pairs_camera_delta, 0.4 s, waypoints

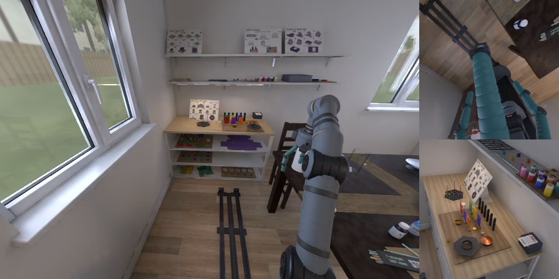R 410 146 644, 0 88 47, 100 3 -5, 128. Base. Camera 697, 0 -89 -47

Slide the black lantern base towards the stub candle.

position x=+0 y=+0 z=+0 rotation rx=-0.1 ry=+0.0 rz=+0.0 | base forward=+70 left=+1 turn_left=+0.0
